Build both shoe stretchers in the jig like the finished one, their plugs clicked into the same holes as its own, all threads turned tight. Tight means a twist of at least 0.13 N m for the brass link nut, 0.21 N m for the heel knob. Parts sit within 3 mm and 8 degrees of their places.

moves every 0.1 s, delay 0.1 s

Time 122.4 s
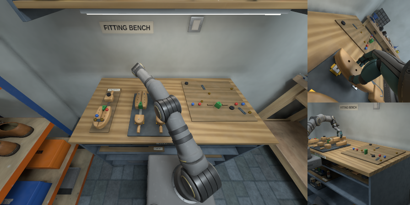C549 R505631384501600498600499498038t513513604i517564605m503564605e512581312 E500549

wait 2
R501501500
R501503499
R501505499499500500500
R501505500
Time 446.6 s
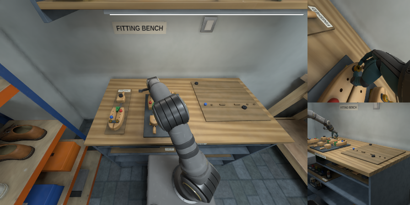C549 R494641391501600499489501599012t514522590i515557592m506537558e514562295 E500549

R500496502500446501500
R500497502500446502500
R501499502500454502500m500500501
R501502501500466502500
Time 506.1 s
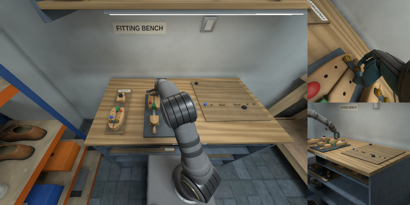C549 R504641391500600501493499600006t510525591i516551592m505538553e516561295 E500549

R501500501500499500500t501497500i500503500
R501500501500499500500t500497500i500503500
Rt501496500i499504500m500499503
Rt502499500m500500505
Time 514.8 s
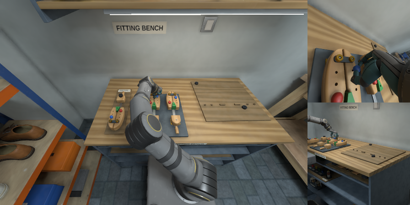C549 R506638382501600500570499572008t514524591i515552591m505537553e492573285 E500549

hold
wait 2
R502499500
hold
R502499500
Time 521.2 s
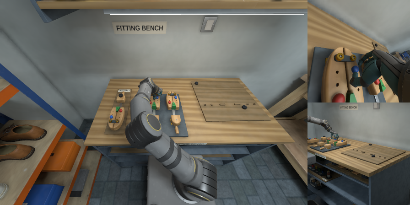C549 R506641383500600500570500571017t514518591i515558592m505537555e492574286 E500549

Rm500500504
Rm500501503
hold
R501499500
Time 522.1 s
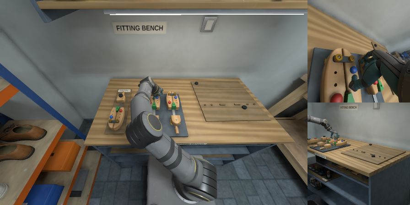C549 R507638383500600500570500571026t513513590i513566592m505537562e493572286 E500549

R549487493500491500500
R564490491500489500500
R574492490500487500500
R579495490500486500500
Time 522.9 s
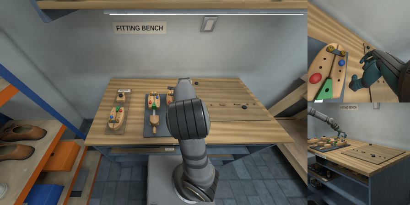C549 R551632376500600500547500588026t513513590i513566592m505537562e521553284 E500549

R578499490500486500500
R579501490500486500500
R579503489500485500500
R574506490500486499500e535512519
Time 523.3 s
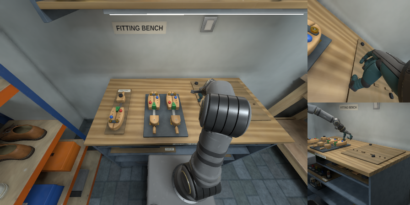C549 R579632373499600500531500595026t513513590i513566592m505537562e540551285 E500549

R566507491501488499500e532514520
R548509493501491499500
R532509495501494500500
R516506497500497500500
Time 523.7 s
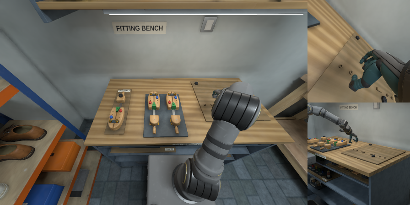C549 R602635369500600500516500599026t513513590i513566592m505537562e551556292 E500549

R506503499
hold
hold
hold
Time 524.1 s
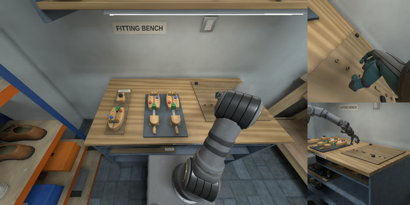C549 R606637369500600500513500599026t513513590i513566592m505537562e554557293 E500549

hold
hold
R499500500
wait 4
B500494500
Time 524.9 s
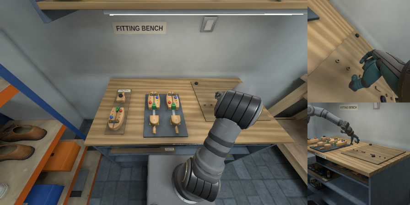C549 R606637369500600500513500599026t513513590i513566592m505537562e554557293 E500549

B500482500
B500468500
B499455500
B499445500
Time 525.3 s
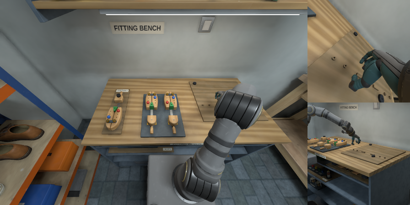C549 R607637369500600500513500599026t513513590i513566592m505537562e555557293 E500549

B499439500
B499436499
B499437499
B499440500
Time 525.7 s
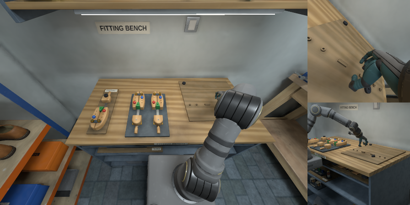C549 R606637369500600500513500599026t513513590i513566592m505537562e554557293 E500549

B499447500
B500458500
B500471500
B500484500
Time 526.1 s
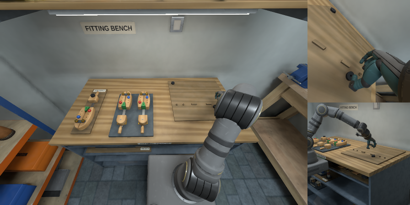C549 R606637369500600500513500599026t513513590i513566592m505537562e553557293 E500549

hold
hold
hold
hold
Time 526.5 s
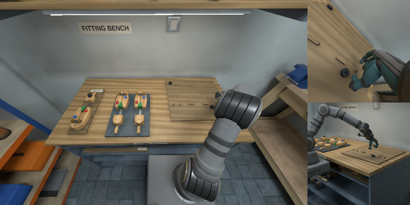C549 R606637369500600500513500599026t513513590i513566592m505537562e554557293 E500549

R501501500
R500507501
R500514501
R500526502
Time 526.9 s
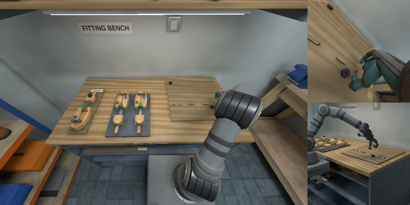C549 R606637369500600500513500599026t513513590i513566592m505537562e554558293 E500549

R500534502500499500500
R500534502
R500528501
R500519501
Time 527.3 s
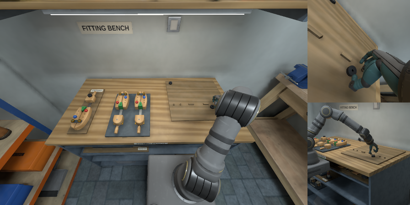C549 R606648369500600500512500599026t513513590i513566592m505537562e557561297 E500549

R500512500
R500506501
R500502500
hold
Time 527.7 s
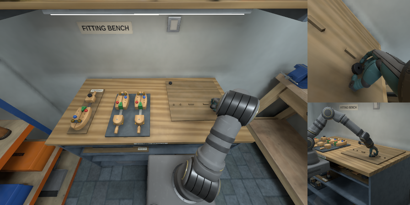C549 R606654369500600500512500599026t513513590i513566592m505537562e559563298 E500549

hold
Rt500504500i500495500
R499499501
Rt501503500i501495500
Rt501502500i501495500
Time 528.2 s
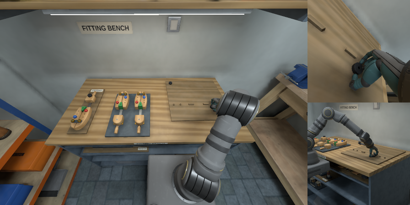C549 R606654369500600500512500599022t513515590i514562592m505537562e559563298 E500549

R500500500i501495500
Rt500502500i500495500
Rt500504500i500495500
Rt500501500i500499500
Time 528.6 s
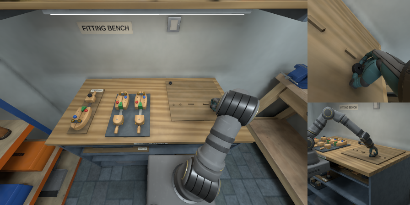C549 R606654370500600500512500599017t514517590i514557592m505537562e559563298 E500549

Rt500502499i500498498m500500499
Rt501505498i501495497m500500497
Ri501494497
Rt500506499i501493498m500500497
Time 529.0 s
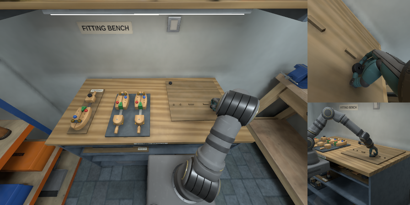C549 R606654370500600500512500599015t514519590i514556591m505537561e559563298 E500549

R500498500m500500497
R500496500
R500493500m500500497
R500488500
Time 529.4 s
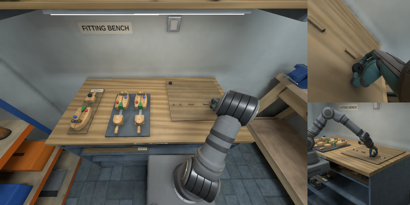C549 R606653370500600500512500599014t513520591i514556592m505537557e559562298 E500549

R494483499500497500500
R484478497500492500500m500500498
R468476494500484500500
R451477490500476500500
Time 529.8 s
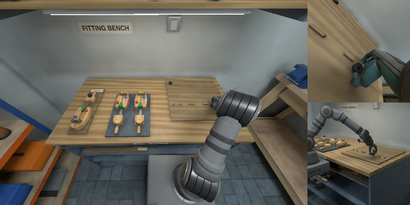C549 R604648369500600500509500600014t513520591i514556592m505537555e557560296 E500549

R437480488500469501500
R429483486499465501500
R426487485499463501500
R426489485499462500500
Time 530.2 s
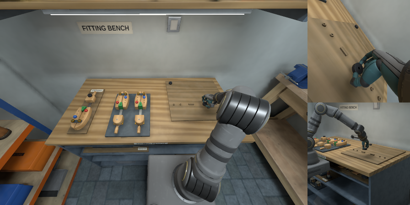C549 R583640365500600501474499597014t513520591i514556592m505537554e551554287 E500549

R426491485500462500500
R425492485500462501500
R425494485500462501500
R424495485499462501500
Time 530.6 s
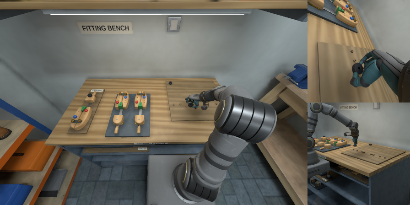C549 R556636360501600501433500574014t513520591i514556592m505537554e546550281 E500549

R425496485499463500500
R425496485499463500500
R426497485500463501500
R425497486500462501500
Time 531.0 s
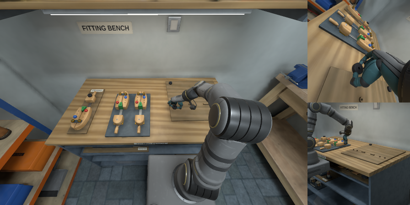C549 R529635354501600500406501535014t513520591i514556592m505537554e542550281 E500549

R426498485500462501500
R426498485500463501500
R426499485500463501500
R426500485499463501500e476515528
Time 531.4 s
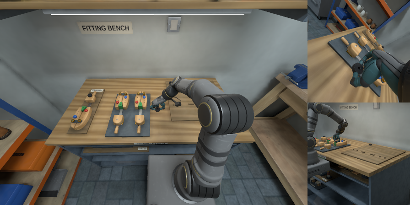C549 R501634349500600500401500488014t513520591i514556592m505537554e538552286 E500549

R426501486500463500500
R427501486500464500500
R429502486500465501500
R431502486500466501500
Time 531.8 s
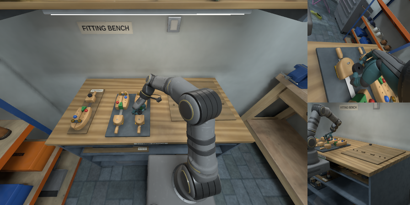C549 R474634343501600500417500444014t513520591i514556592m505537554e528558297 E500549

R436504487500468501500
R443504488500472501500
R456505491500478501500
R471506494501485501500
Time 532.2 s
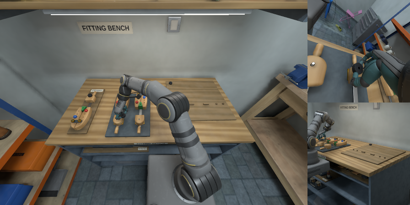C549 R450636338500600499447500415014t513520591i514556592m505537554e513573306 E500549

R484505497501492501500
hold
hold
hold
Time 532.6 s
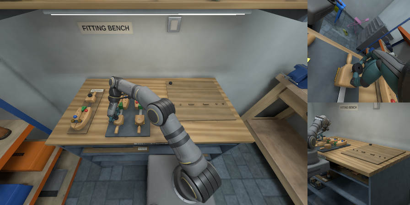C549 R442638337500600500459500409014t513520591i514556592m505537554e505581308 E500549

hold
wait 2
Rt501505497i501493498m500501499
hold
hold
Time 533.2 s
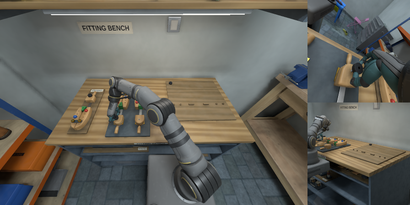C549 R442638337500600500459500409014t514520591i514556592m505538553e506581308 E500549

R502503501
R502506501500499499500
R502507501
R501505500
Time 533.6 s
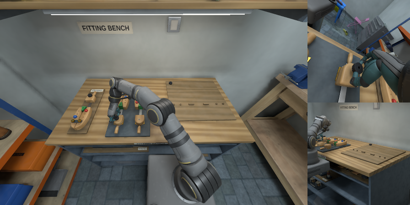C549 R442639337500600500460500408014t514520591i514557592m505538553e505582308 E500549

R501503500
R501503500
R501504500
R501504500
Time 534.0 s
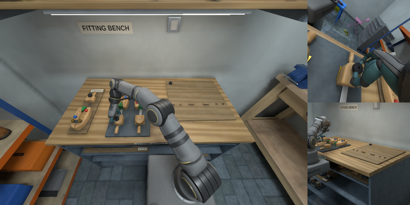C549 R442641337501600500460500408014t514520591i514557592m505538553e505582309 E500549

R501503500
hold
hold
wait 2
R501500500500512500500
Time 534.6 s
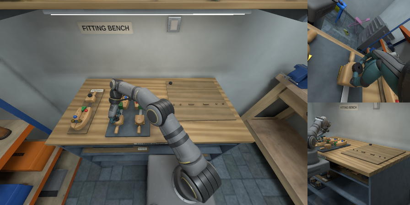C549 R442642337501600500460500408014t514520591i514557592m505538553e505583309 E500549

R501500500500525500500
R501499500500542500500
R501500500500553500500e526454476
R502500500500560500500t500504498i501494498
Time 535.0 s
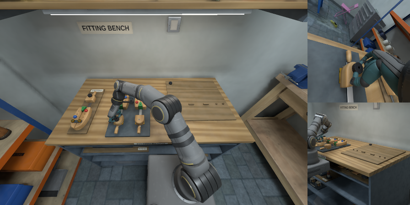C549 R442642337501600500431500428014t514520591i514556592m505538553e510575307 E500549

R502500500500562500500
R502500500501563500500
R502500500501562500500
R502500500501557500500
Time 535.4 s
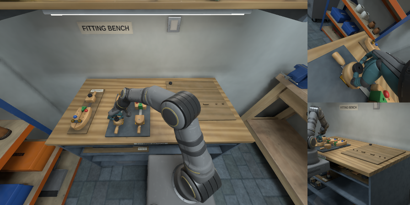C549 R442642337501600500400501498014t513521590i514557592m505538553e517560295 E500549

R502500500500552500500
R502501500500547500500
R502500499500544500500
R501500499501542500500
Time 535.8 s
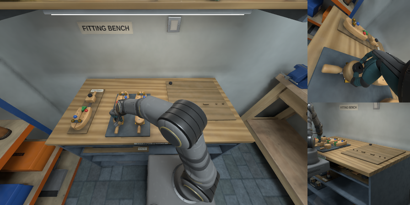C549 R443642337501600499419501559014t513521590i514557592m505538553e515554281 E500549

R501501499501545499500e464511453
R501501499501551499500
R501500500501558499500
R500498500502562499500
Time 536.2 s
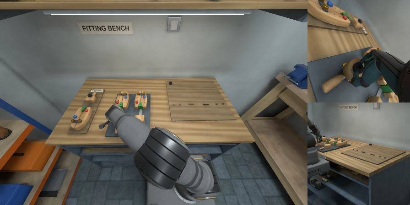C549 R443643337500600498466502594014t513521590i514557592m505538553e503557265 E500549

R500498499502563499500
R499499499502563499500
R499499499501563499500
R499499499501563499500
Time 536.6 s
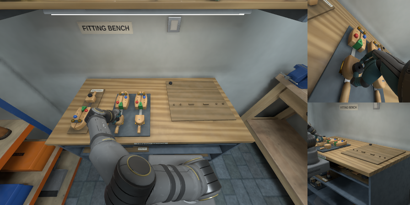C549 R443642337499600499543501590014t513521590i514557592m505538553e487572255 E500549

R500500499500554499500
R501500499500534499500
hold
hold
